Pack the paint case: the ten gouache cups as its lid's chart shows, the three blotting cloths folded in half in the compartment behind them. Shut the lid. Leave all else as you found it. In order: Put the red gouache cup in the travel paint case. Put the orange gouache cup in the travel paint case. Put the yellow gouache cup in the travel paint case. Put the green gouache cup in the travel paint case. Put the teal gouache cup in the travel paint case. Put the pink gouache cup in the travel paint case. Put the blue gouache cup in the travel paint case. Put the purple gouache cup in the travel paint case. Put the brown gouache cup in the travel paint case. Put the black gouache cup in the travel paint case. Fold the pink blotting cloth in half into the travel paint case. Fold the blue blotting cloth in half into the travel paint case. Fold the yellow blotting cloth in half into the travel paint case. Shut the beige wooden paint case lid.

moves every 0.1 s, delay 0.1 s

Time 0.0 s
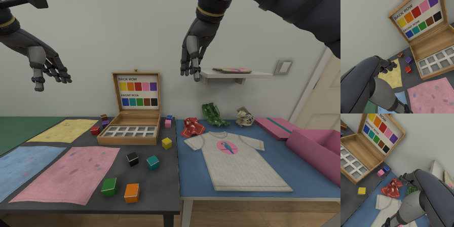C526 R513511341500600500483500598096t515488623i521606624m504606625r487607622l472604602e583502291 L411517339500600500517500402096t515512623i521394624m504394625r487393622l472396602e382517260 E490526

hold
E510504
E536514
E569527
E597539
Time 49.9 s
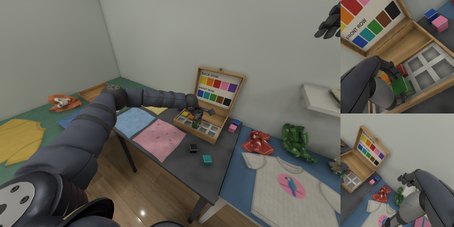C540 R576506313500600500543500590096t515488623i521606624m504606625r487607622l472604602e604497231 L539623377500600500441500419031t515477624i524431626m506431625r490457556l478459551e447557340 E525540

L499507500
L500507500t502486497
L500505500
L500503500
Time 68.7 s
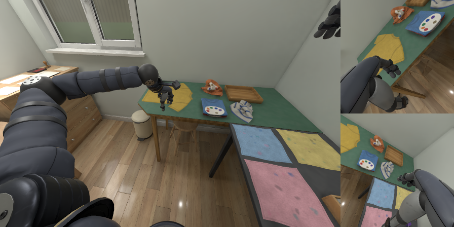C540 R576506313500600500543500590096t515488623i521606624m504606625r487607622l472604602e605497232 L493588372500600500457500410051t515486624i524420626m507419625r490460565l479461559e405544327 E525540

B526500499
B537500500
B545500500
B553500500
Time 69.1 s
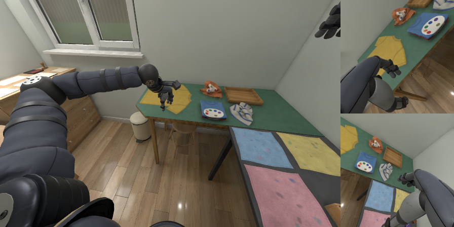C540 R576506313500600500543500590096t515488623i521606624m504606625r487607622l472604602e606497234 L493588372500600500457500410051t515486624i524420626m507419625r490460565l479461559e406544329 E525540

R501500501 B559500501
B563500501
B566500501
B568500501
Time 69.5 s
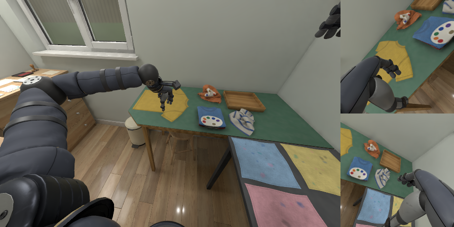C540 R576506313500600500543500590096t515488623i521606624m504606625r487607622l472604602e604497231 L493588372500600500457500410051t515486624i524420626m507419625r490460565l479461559e405544327 E525540

B568500501
B565500501
B561500501
B556500500
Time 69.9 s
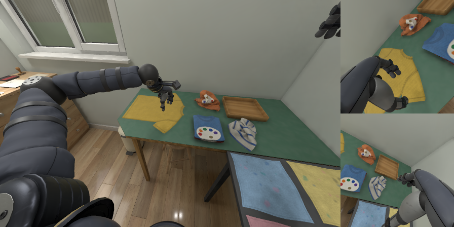C540 R576506313500600500543500590096t515488623i521606624m504606625r487607622l472604602e604497231 L493588371500600500457500410051t515486624i524420626m507419625r490460565l479461559e405543326 E525540

B550500500
B542500500
B532500501
B522500500
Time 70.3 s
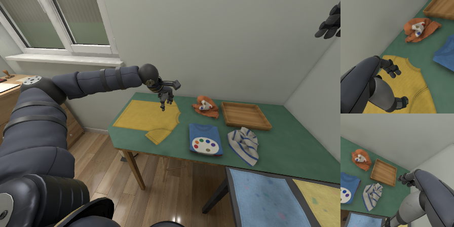C540 R576506313500600500543500590096t515488623i521606624m504606625r487607622l472604602e604497231 L493588371500600500457500410051t515486624i524420626m507419625r490460565l479461559e404543326 E525540

B512500500
B504500498
B500500494
B499500486
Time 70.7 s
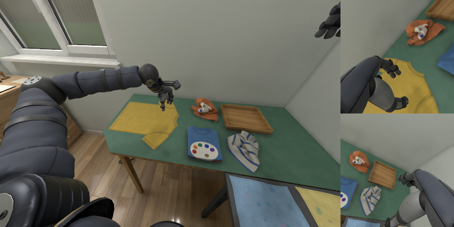C540 R576506313500600500543500590096t515488623i521606624m504606625r487607622l472604602e604497231 L493588371500600500457500410051t515486624i524420626m507419625r490460565l479461559e405544327 E525540

B499500478
L502500501 B500500470
L502500500 B500500464
R501500499 B500500458
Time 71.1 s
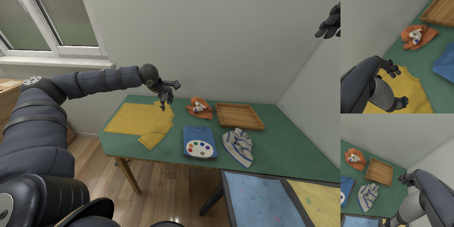C540 R576506313500600500543500590096t515488623i521606624m504606625r487607622l472604602e604497229 L493588372500600500457500410051t515486624i524420626m507419625r490460565l479461559e407543328 E525540

B500500452
B500500445
R501500499 L501500500 B500500440
L502500500 B500500435
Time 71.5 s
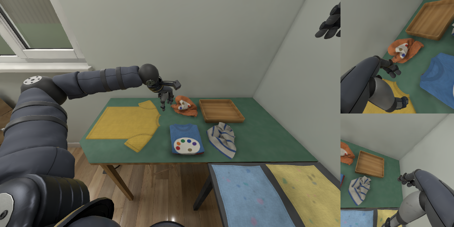C540 R576506313500600500543500590096t515488623i521606624m504606625r487607622l472604602e605497228 L493588371500600500457500410051t515486624i524420626m507419625r490460565l479461559e408544329 E525540

B500500431
B500500427
B500500423
B500500420
